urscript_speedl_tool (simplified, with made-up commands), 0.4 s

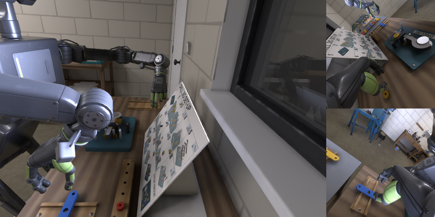R -230 353 300, -1 100 0, -100 -1 -5, 37, tips 15 21 125, 24 73 125, 7 73 125, -10 40 66, -21 39 59. L -20 371 833, 0 100 1, 9 -1 100, 27, tips 15 -26 124, 23 -67 125, 6 -69 125, -10 -40 66, -21 -39 59. Base. Camera 478, 2 43 90, 100 -6 0

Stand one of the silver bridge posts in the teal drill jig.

right: speedl(in_tool([-0.001, 0.001, -0.001, 0.00, 0.00, 0.00]), a=5)
right: rq_move(156)
right: set_thumb([0.000, 0.000, 0.000])
right: set_index([0.000, 0.000, 0.000])
right: set_middle([0.000, 0.000, 0.000])
right: set_ring([0.000, 0.000, 0.000])
right: set_little([0.000, 0.000, 0.000])
left: speedl(in_tool([-0.045, 0.095, -0.012, 0.01, 0.00, -0.62]), a=5)
left: rq_move(174)
left: set_thumb([0.000, 0.000, 0.000])
left: set_index([0.000, -0.002, 0.001])
left: set_middle([0.000, 0.000, 0.000])
left: set_ring([0.000, 0.000, 0.000])
left: set_little([0.000, 0.000, 0.000])
set_base([0.000, 0.000, 0.000])
